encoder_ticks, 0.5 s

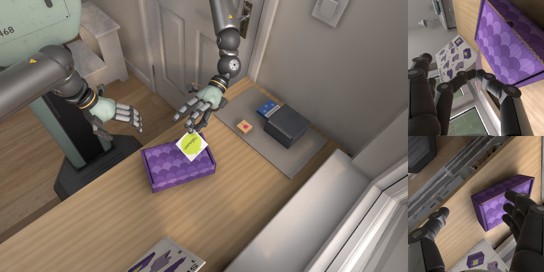R joints 86 10 -105 131 -70 -38 148, 343 65 912, 29 33 -90, 46 77 43, 93, tips 0 -56 145, 23 55 147, 0 54 147, -23 55 147. L joints 79 75 -115 105 -8 35 41, 495 222 934, 24 -87 -43, 9 46 -88, 0, tips 0 8 144, 23 -78 145, 0 -5 146, -23 -79 145. Torso joints 767. Base. Camera 848 -104 1608, -38 41 -83, 68 73 5
3028,2159,851,3533,1247,1619,3730,93,0,-56,145,23,55,147,0,54,147,-23,55,147,2944,2903,745,3242,1951,2443,2517,0,0,8,144,23,-78,145,0,-5,146,-23,-79,145,767,0,0,2048

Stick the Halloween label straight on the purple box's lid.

3028,2156,851,3533,1245,1618,3733,93,0,-56,145,23,55,147,0,54,147,-23,55,147,2979,2800,730,3212,1842,2496,2403,0,0,-3,140,23,-78,145,0,13,136,-23,-79,145,767,0,0,2048
